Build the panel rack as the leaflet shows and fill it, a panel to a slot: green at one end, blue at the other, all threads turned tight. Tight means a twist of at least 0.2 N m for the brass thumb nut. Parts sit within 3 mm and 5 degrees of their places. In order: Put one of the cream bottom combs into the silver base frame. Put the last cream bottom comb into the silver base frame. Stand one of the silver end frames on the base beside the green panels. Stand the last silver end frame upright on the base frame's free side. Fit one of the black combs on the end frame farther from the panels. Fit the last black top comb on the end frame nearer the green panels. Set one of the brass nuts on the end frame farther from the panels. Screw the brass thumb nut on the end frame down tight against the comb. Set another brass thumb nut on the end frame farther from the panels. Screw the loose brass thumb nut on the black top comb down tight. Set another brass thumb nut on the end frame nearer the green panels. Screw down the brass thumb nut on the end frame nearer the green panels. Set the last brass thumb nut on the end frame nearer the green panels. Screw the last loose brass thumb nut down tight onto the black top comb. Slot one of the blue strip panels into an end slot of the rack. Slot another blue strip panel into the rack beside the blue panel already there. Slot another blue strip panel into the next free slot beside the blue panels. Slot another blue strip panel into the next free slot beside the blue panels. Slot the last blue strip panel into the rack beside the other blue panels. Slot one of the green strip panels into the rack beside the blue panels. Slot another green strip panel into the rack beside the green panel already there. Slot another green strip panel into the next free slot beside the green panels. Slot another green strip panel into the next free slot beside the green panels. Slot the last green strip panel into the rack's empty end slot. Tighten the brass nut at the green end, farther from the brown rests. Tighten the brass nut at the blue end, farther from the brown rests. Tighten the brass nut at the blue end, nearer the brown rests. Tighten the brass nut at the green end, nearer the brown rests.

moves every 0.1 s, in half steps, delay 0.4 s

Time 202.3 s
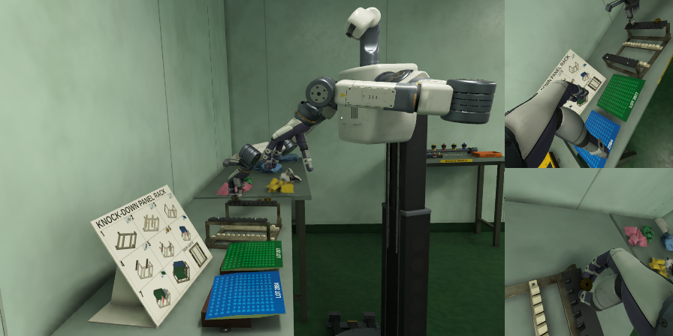C509 R478591643499600499450500587019t515529624i523563625m507563625r490543556l478541551e538539692 L525536500500600500581500441096t515512623i521394624m504394625r487393622l472396602e620497458

R498500499500498500500t502511497i499494498m500496498
R498500499500492500500t500502500i500499500m500499500
R500500500500472500500t500498500i500502500m500502500e505482528
R499500502498430499500t500497500i500504500m500504500
R499500502498394499500t500495500i500506500m500507500r500499501l500499501
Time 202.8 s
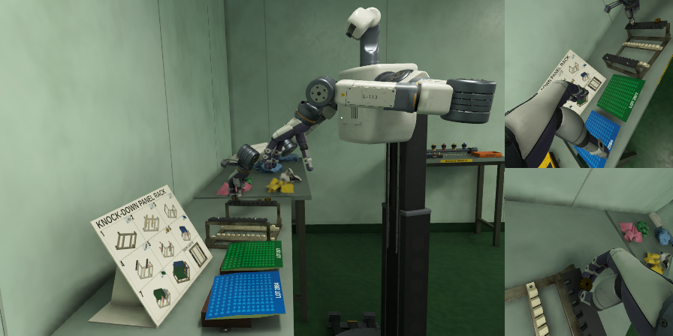C509 R478591644500600500453500588019t515529624i523563625m507563625r490543556l478541551e537540690 L525536501500600500581500441096t515512623i521394624m504394625r487393622l472396602e620497458

R502500501500378500500t500495500m500506500r500497503l501498503e534430599
R503498499499374502500t500497500i500503500r500498506l501498505
R503498499498372499500t500499500r500499504
R501498498498376499500t500501500r500500503
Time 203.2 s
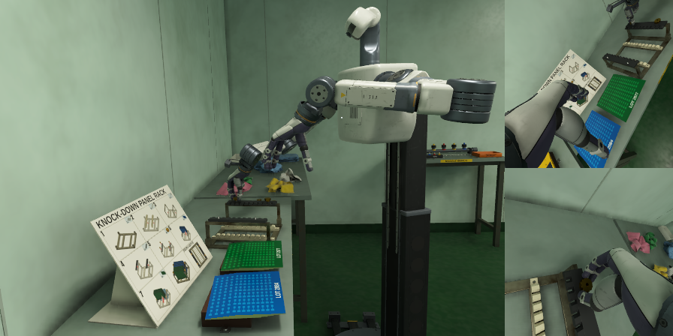C509 R478591643500600500434500575024t515526625i523565625m507565625r490543556l478541551e538537695 L525536500500600501581500441096t515512623i521394624m504394625r487393622l472396602e620497458

R500498500497388501500r500500502l500500502e507432539
R500498500497404501500r500500502
R499498502497420501500r500500502l500500502
R497498501497432501500r500500502l500500502
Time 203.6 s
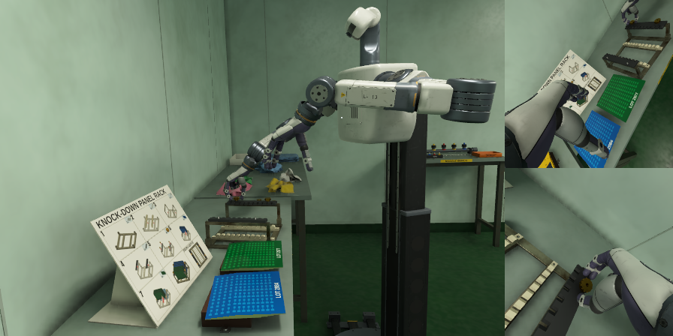C509 R478591644501600501400501500034t515522625i523570625m507571625r490540561l479539555e545523713 L525536501500600500581500441096t515512623i521394624m504394625r487393622l472396602e620497458

R497498501497438501500r500500502
R497498501499438502500r500500502l500500501
R498500499500434500500
R501500498500430500500e476510479
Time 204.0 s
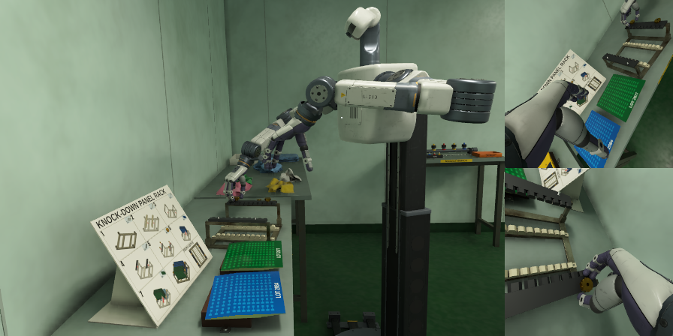C509 R479591644501600501423501436033t515523625i523570625m507571625r490540563l479539557e545512718 L525536500500600500581500441096t515512623i521394624m504394625r487393622l472396602e620497458

R501498498498416499500
R501500498498400499500
R499500497498384499500e441524431
R499500497499376502500
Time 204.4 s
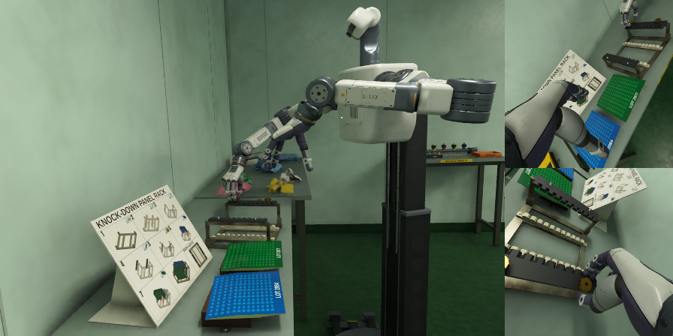C509 R478591644501600501457501410033t515523625i523570625m507571625r490540566l478539559e542510716 L525536500500600500581500441096t515512623i521394624m504394625r487393622l472396602e620497458

R499500497500374500500
R501502498500374500500e432504401
R502502501503372499500
R501502503503374499500
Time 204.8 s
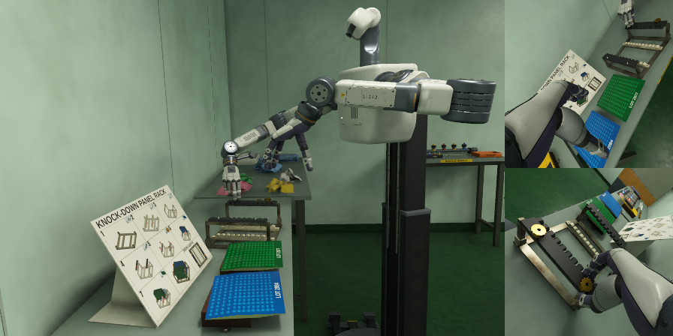C509 R478591644500600501521500402033t515523625i523570625m507571625r490540566l478539559e533515707 L525536501500600500581500441096t515512623i521394624m504394625r487393622l472396602e620497458

R499502502503398499500
R499500502503446499500
hold
R501502503502498501500
